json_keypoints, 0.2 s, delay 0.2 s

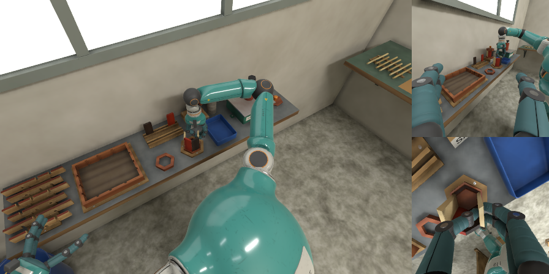R 427 -279 98, -7 -3 -100, -77 -63 7, 1, tips 0 -9 144, 12 10 146, -12 10 146. L 420 334 250, 34 -94 -7, -94 -34 -4, 126, tips 0 75 145, 12 -74 147, -12 -74 147. Base. Camera -31 224 937, 39 -48 -78, -78 -63 0
{"right": {"points": [434.5, -275.5, 217.7, 434.8, -272.5, 97.2, 418.4, -286.1, 98.8], "thumb": [0.0, -8.5, 144.1], "index": [11.5, 9.7, 146.2], "middle": [-11.5, 10.1, 146.0]}, "left": {"points": [379.1, 445.9, 258.8, 351.9, 308.5, 247.6, 489.0, 358.5, 253.3], "thumb": [0.0, 75.2, 145.4], "index": [11.5, -74.1, 146.5], "middle": [-11.5, -74.1, 146.5]}, "base": [0.0, 0.0, 0.000]}

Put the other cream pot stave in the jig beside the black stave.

{"right": {"points": [434.5, -275.4, 211.4, 434.4, -272.8, 91.0, 419.0, -285.4, 92.4], "thumb": [0.0, -3.6, 142.1], "index": [11.5, 5.6, 144.1], "middle": [-11.5, 6.0, 144.0]}, "left": {"points": [379.2, 445.8, 258.8, 352.0, 308.5, 247.6, 489.1, 358.5, 253.3]}, "base": [-0.2, -0.1, 0.000]}
